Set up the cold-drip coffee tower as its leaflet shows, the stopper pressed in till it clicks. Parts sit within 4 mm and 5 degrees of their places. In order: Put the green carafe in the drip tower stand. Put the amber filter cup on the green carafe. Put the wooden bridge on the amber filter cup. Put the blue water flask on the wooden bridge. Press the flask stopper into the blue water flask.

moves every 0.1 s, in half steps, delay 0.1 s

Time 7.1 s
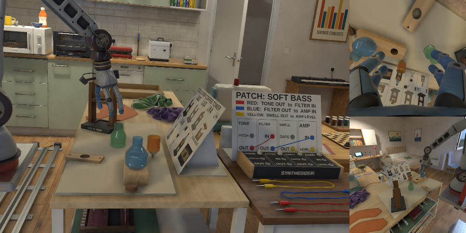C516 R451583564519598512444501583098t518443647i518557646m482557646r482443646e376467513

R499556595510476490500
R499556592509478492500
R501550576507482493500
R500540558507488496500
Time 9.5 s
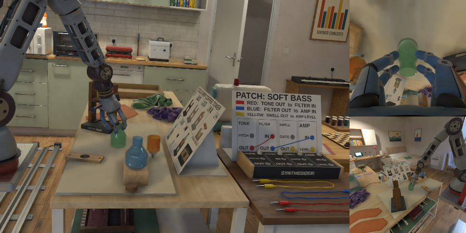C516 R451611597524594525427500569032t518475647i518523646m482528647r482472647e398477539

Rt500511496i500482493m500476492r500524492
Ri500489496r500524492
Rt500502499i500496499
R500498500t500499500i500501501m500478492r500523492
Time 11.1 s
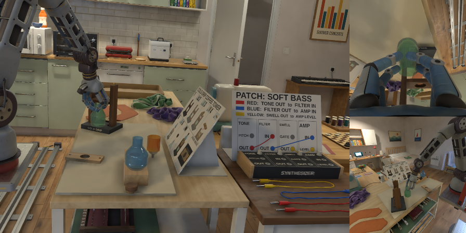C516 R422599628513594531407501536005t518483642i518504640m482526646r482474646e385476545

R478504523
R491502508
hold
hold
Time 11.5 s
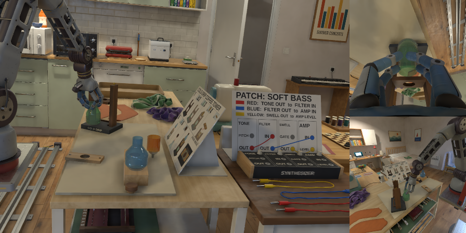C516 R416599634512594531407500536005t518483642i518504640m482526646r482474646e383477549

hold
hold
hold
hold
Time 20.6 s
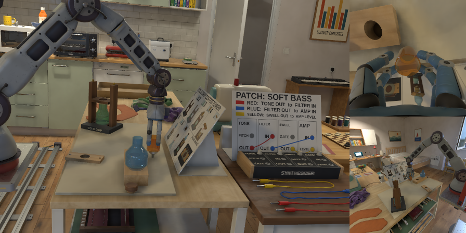C516 R493614576500600500497500600046t518465647i518527646m482529647r482471647e428493540

Rt500501499i500497499m500496498r500505498
Rt500501499i500490498m500489497r500512497
Rt500503498i500485496m500486496r500514497
Rt500506499i500487497r500515497
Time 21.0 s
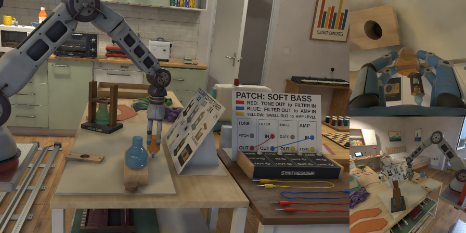C516 R493614576500600500497500600039t518471646i518526646m482527646r482472646e428493540

Rt500507498m500488497r500517496
R500496500t500508498i500486496m500486496r500520495
R497484503500502500500
R493470510m500485496
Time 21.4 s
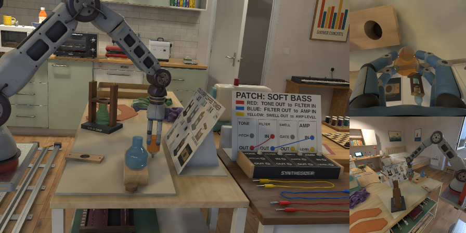C516 R493614576500600500497500600036t519472646i518524646m482525646r482472647e428493540

R478462529500502500500
R462460547500504500500i500485495m500486496r500518495
R442456560500506500500m500487496
R430454563500508500500t499508498m500488496
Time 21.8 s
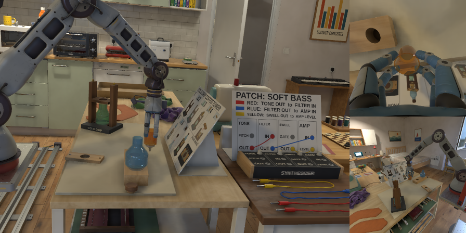C516 R489606582500600500499500600037t519472646i518525646m482523646r482473647e423490541

R422452560500510500500
R418452556500510500500
R414452551501510501500
R412454547501510501500
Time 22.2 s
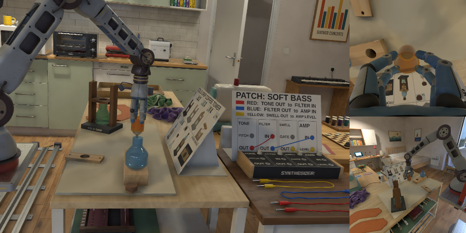C516 R473597594501600500506500600037t519472646i518525646m482523646r482473647e411484543

R411452543500512500500
R410452541500512500500
R410452541500512503500
R410456541500512503500
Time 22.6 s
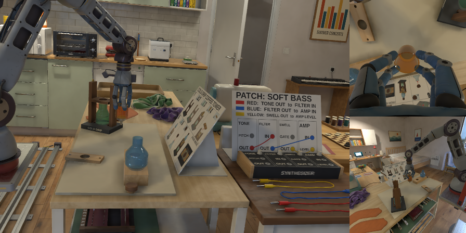C516 R454587603501600500514500599037t519472646i518525646m482523646r482473647e399478542

R410456544500512500500
R411456548500512500500
R415458555501512501500
R422462566501510501500
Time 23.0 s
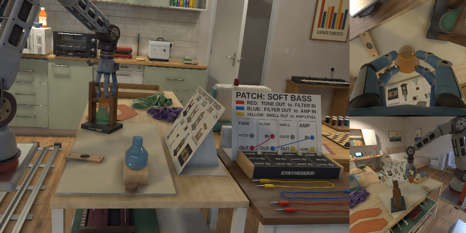C516 R435577612501600500523500597037t519472646i518525646m482523646r482473647e389475541

R435468580500510500500
R452478592499510501500
R474490601500510503500
R495498606501508501500
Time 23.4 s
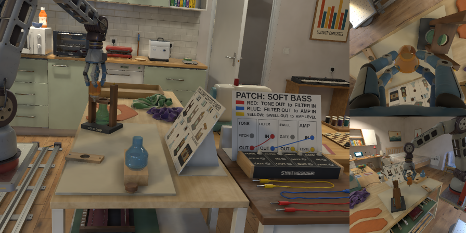C516 R421571628501600500530500595037t519472646i518525646m482523646r482473647e385477547

R512506606500506500500
R522512600500506500500
R526518577
R520516553
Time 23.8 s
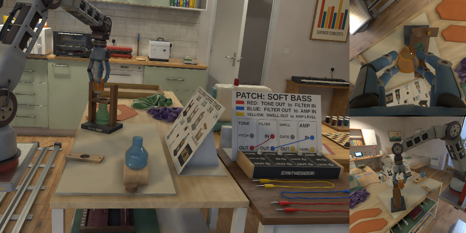C516 R422571650500600499535501594037t519472646i518525646m482523646r482473647e389487565

R512508527
R504504510
R500500500
Ri501484495m501489497r501517495
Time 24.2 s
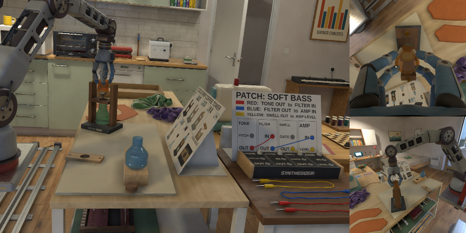C516 R424574657500600499536501593037t519472646i518525646m482523646r482473647e392493571

R500500500503500500500
R503514500504500504500
R506526500505500509500
R506536500
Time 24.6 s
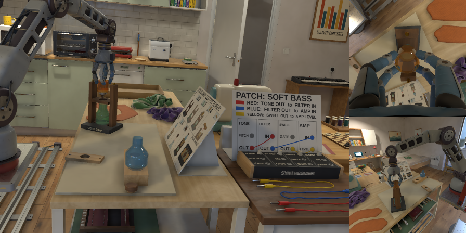C516 R424575658499600501536499593037t519472646i518525646m482523646r482473647e392492571

R503536500503500503500
R500532500
R500524500
R499514501
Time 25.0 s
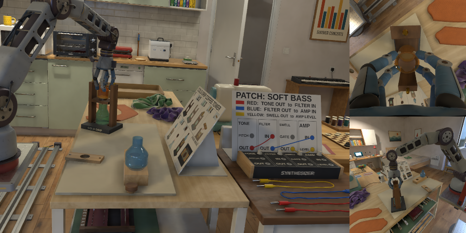C516 R425582658495600503536499593037t519472646i518525646m482523646r482473647e394494572

R500508500
hold
Ri501484495m501489497r501517495
Ri501484494m501489497r501517495
Ri501484494m501489497r501517495
Rt499506498i501487496m501492498r501513496
Rt500502499i500496499m500497499r500504499
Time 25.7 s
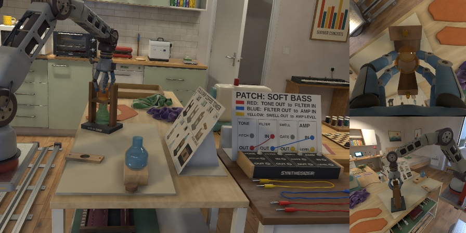C516 R425584658496600503536499593037t519472646i518525646m482523646r482473646e394494572

R500502500t500499500i500500501m500501500r500499500
Ri500501500
Rt500499500m500501500r500499500
R501502499t500499500i500501500m500501500
Rt500497500i500502500m500503500r500497500
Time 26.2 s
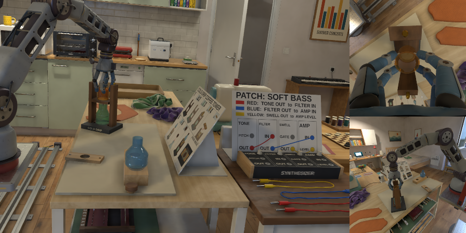C516 R425584658496600503536499593041t519470646i518527646m482525646r482472646e394494572

Rt499492500i500509500m500510500r500492500
Rt499488500i500514499m500516500r500488500
R500498500t499488500i500515499m500515500r500488500
R500492500t500489500i500513500m500513500r500488500
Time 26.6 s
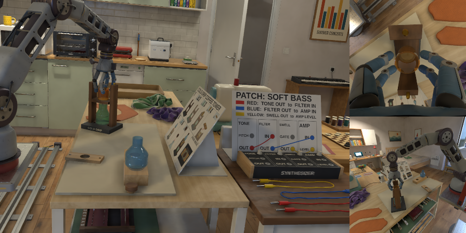C516 R425584658496600503536499593060t518461646i518537646m482536646r482463646e394494572

R500472500t500490500i500511500m500511500r500489500
R499454499t500489500i500511500m500511500r500489500
R492448486500498500500t500489500i500511500m500512500r500488500
R485456467500496500500t500488500i500511500m500512500r500488500
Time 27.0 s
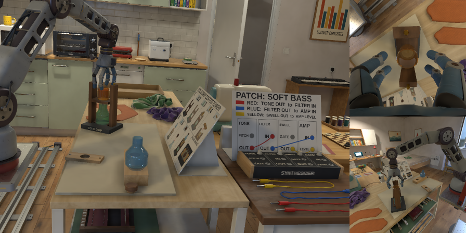C516 R425579657496600503536499593083t518449646i518549646m482548646r482452647e394493571

R475458438499492499500i500509500m500509500r500491500
R467464416499490499500t500496500m500506500
R469482400499488499500
R478508395499486499500t500501500r500499500
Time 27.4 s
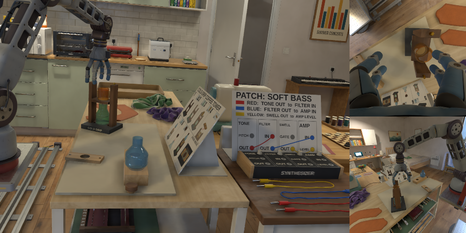C516 R419569643496600503530498595106t518438646i518560646m482560646r482440647e389484560

R486530395497486497500r500499500
R495544398497486497500
R504556403496486498500
R509560404499486499500
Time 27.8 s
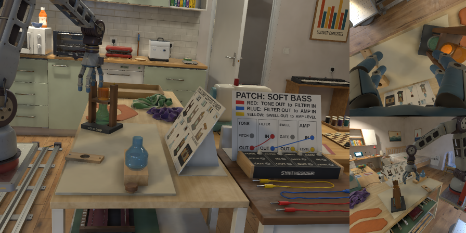C516 R417577621498600502520499598106t518439646i518561646m482561646r482439647e384475544

R511562407499486499500
R511562407499488499500
R514564410497490497500
R516562409
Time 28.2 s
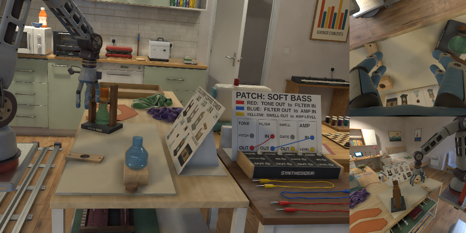C516 R420590602499600501511499599106t518439646i518561646m482561646r482439647e383472536

R516562409499496499500
R517564407
R518564409
R518562409
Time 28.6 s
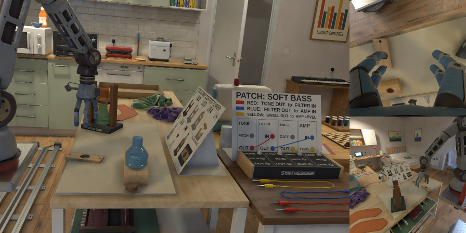C516 R423602585500600500508500600106t518439646i518561646m482561646r482439647e385471532

R517560410
R515560411
R515552425
R512542445500500500500
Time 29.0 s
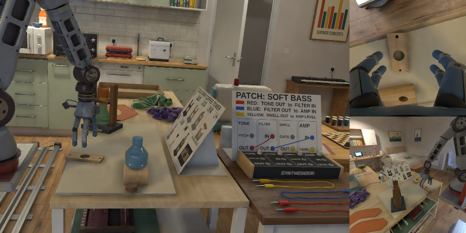C516 R428616564500600500508500600106t518439646i518561646m482561646r482439647e391473531

R505524470
hold
hold
hold
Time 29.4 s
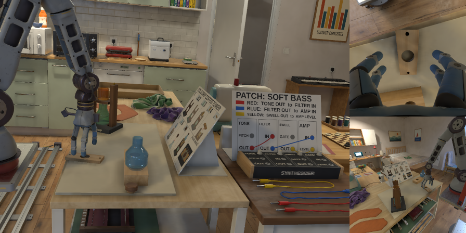C516 R429621559500600500508500600106t518439646i518561646m482561646r482439647e396474531

R503516500t500504500i500496500m500496500r500503500
R504532499t500508500i500492500m500493500r500507500
R501538499t500510500i500489500m500490500r500510500
R499532499t500510500i500488500m500489500r500511500
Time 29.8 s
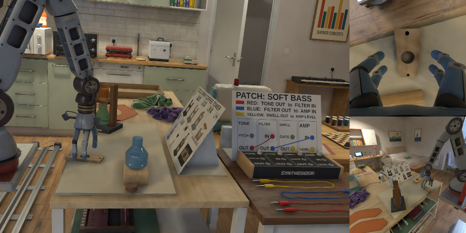C516 R429625558500600500508500600096t518444646i518556646m482556646r482443647e399475533

R500526500i500488500m500488500r500511500
R500516500t500505500i500488500m500488500r500512500
R500508500t500504500i500488500m500488500r500512500
Rt500506500i500488500m500488500r500512500
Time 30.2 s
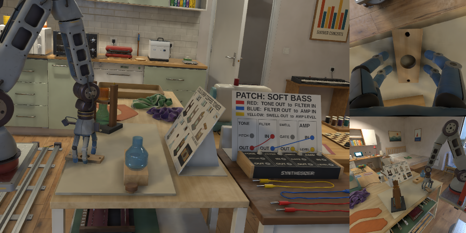C516 R429629558500600500508500600073t518453646i518542646m482543646r482457647e404478537

Rt500508500i500490500m500489500r500512500
Rt500508500i500495500m500495500r500505500
Rt500509500i500500501m500500501r500500499
Ri500499500m500499500r500501500
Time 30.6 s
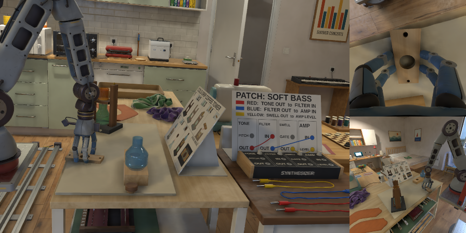C516 R429630558500600500508500600056t518462646i518533646m482534647r482465647e404479537

Rt500502500i500494499m500493499r500507499
Rt500504499i500485497m500485497r500514498
Rt500509498i500480495m500480495r500519496
Ri500483496m500482496
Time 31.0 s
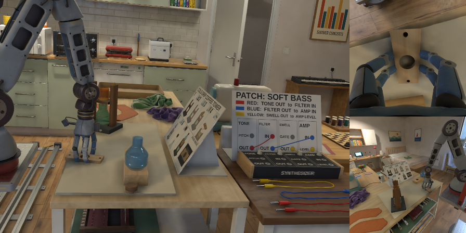C516 R429630558500600500508500600052t518464646i518532646m482533647r482465647e404478537

R500498500m500484496r500519496
R500484506
R500468514
R497456538500502500500
R495448562
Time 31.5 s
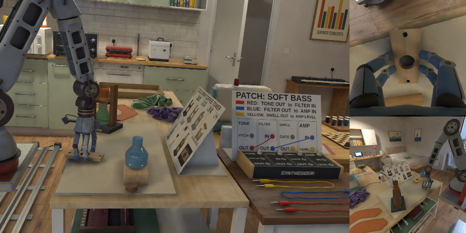C516 R429626560500600500508500600051t518464646i518531646m482532646r482465647e401477536

R493440580500502500500
R493436586500504500500
R493434589500506500500
R490432589500508500500
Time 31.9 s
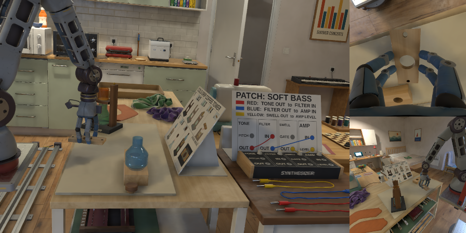C516 R428614575500600500510500599051t518464646i518531646m482532646r482465647e392474535

R490432589501508501500
R490430586501508501500
R490430586501508501500
R490428586500508500500
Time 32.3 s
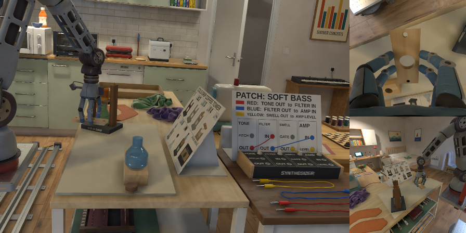C516 R426602591500600500515500599051t518464646i518531646m482532646r482465647e387473536

R490428586500510500500
R489428585501510499500
R489428585503510500500
R490430586501508501500
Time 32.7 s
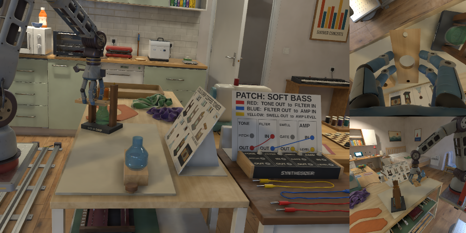C516 R423584611500600500523500597051t518464646i518531646m482532646r482465647e385474540

R492432587500508500500
R494436590500510500500
R497446596501510501500
R503460602501508501500
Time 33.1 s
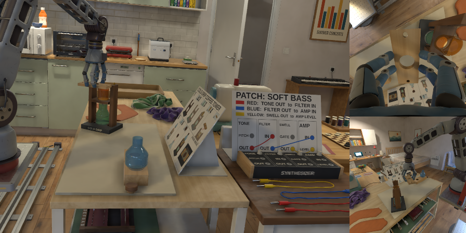C516 R421570629500600500529500596051t518464646i518531646m482532646r482465647e385477547

R510480604501506499500
R515502598501506499500
R517520577
R514526553500502500500
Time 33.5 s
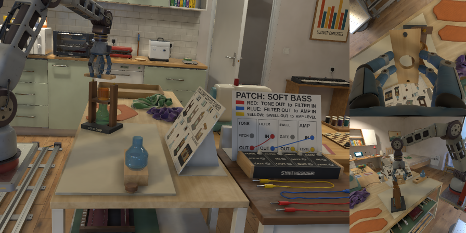C516 R422565650500600500534499594051t518464646i518531646m482532646r482465647e389486563

R508518526
hold
hold
hold
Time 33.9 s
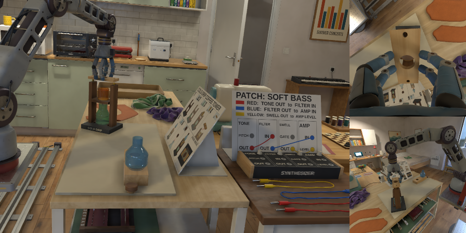C516 R424568657500600500535500594051t518464646i518531646m482532646r482465647e391491570

R500500500501502501500
R500502503500504500500
R501506504499506501500
R500510506
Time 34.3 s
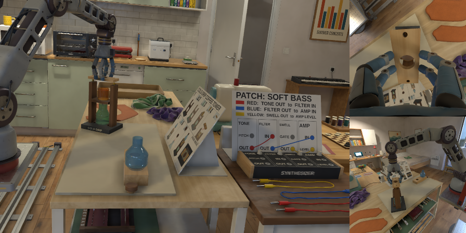C516 R424569657500600501536500593051t518464646i518531646m482532646r482465647e391491570

R501512501
R500512500
R500512500
R500512500
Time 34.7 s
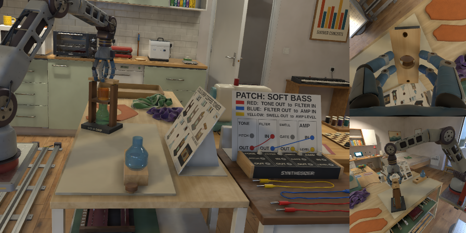C516 R424571658499600500538500593051t518464646i518531646m482532646r482465647e392492571

R500510500
R500506500
hold
hold
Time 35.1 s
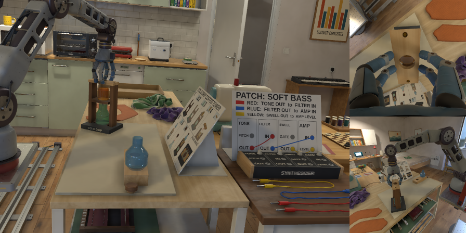C516 R424573658499600500538500593052t518464646i518532646m482532646r482465647e392493572

Rt500505500i500492499m500492499r500510499
Rt500501500i500499500m500499500r500501500
R500498500t500499500i500501500m500501500r500499500
hold
R500500500t500499500i500501500m500501500r500499500
Rt500499500r500499500
R500498500t500495500i500505500m500505500r500495500
R500494500t500493500i500510500m500509500r500494500
R500478497t500495500i500509500m500508500
R503464492t500498500
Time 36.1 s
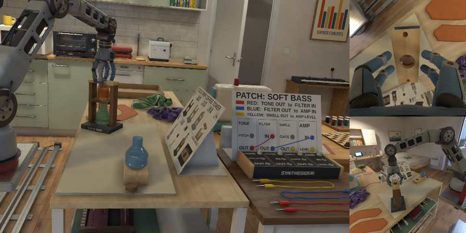C516 R424572658499600500538500593066t518457646i518539647m482540647r482459647e392493571

R515460472t500501500
R528466449
R539468425
R547474409
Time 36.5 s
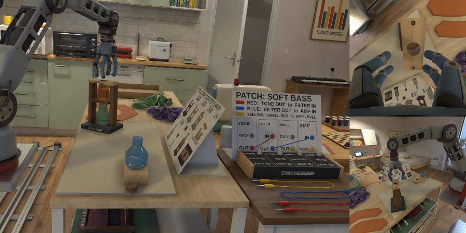C516 R428564650499600500538500593070t518457646i518543647m482543647r482457647e392489566

R548486400
R548502397
R546516397
R546522397
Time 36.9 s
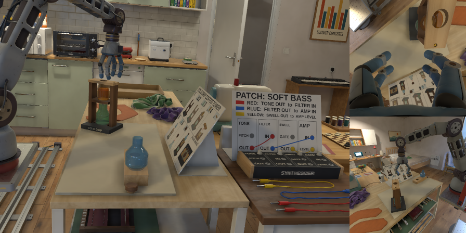C516 R439562630499600500538500593070t518457646i518543647m482543647r482457647e393480552

R543526397
R541528398499498499500
R541528398
R540526397
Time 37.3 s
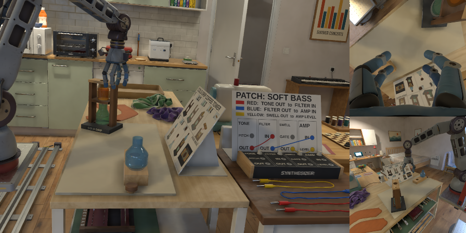C516 R448568608500600500537500593070t518457646i518543647m482543647r482457647e392475540

R541526395
R540524397
R541524398
R541524398500498500500
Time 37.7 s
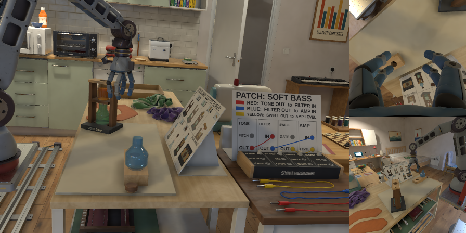C516 R457573586500600500537500593070t518457646i518543647m482543647r482457647e392473530

R543524397
R541522395
R541522395
R541524395
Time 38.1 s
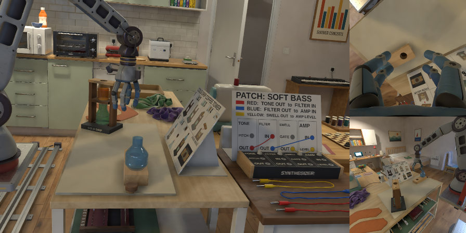C516 R464578567499600501536499593070t518457646i518543647m482543647r482457647e394472523

R543522397
R541522398
R541522398
R540522399
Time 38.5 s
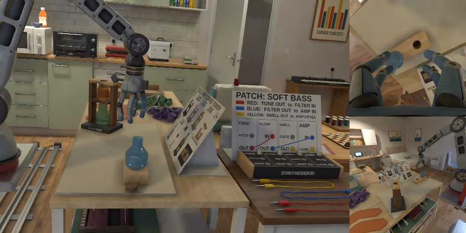C516 R475583543499600501536500593070t518457646i518543647m482543647r482457647e398472518

R535520415
R526518434
R514510465
hold
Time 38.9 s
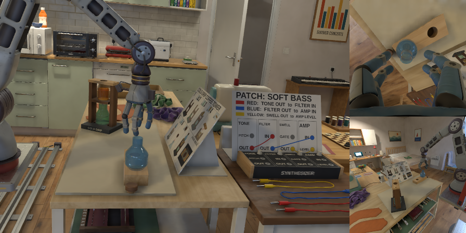C516 R481587526500600500536500593070t518457646i518543647m482543647r482457647e403473513

hold
hold
R501520501500498500500t500502500i500498500m500498500r500502500
R503538500t500505500i500495500m500495500r500505500
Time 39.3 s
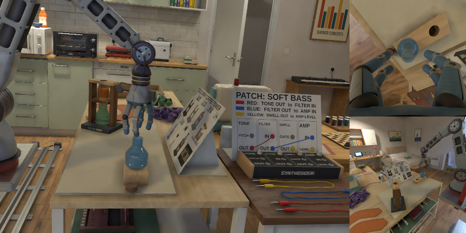C516 R481587526500600500536500593070t518457646i518543647m482543647r482457647e403474513

R503548500t500509500i500491500m500491500r500509500
R500540500t500511500i500489500m500489500r500511500
R500532500t500511500i500488500m500488500r500512500
R500520500t500511500i500488500m500488500r500512500
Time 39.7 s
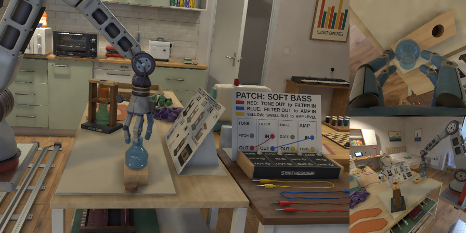C516 R482597526500600500535500594051t518467646i518534647m482534647r482466647e409476514

Rt500511500i500488500m500488500r500512500
Rt500512500i500488500m500488500r500512500
Rt500512500i500488500m500488500r500512500
Rt500502500i500496499m500496499r500504499
